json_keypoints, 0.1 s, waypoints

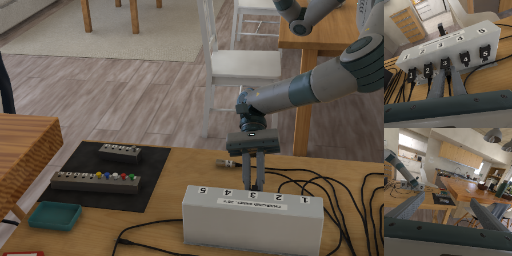R 566 -105 377, 32 95 -7, 94 -31 14, 128. L 416 736 67, -10 87 -49, 98 0 -20, 17. Camera 371 1614 761, 18 -85 -50, -98 -19 -3
{"right": {"points": [527.7, -218.2, 385.5, 496.2, -82.0, 366.9, 635.6, -127.5, 387.0]}, "left": {"points": [427.7, 632.5, 126.1, 434.5, 736.3, 63.5, 397.8, 736.4, 70.9]}}

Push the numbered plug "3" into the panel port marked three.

{"right": {"points": [527.3, -217.5, 385.1, 495.7, -81.4, 366.4, 635.2, -126.8, 386.6]}, "left": {"points": [427.2, 638.3, 125.5, 424.8, 742.5, 65.2, 405.2, 742.4, 69.2]}}
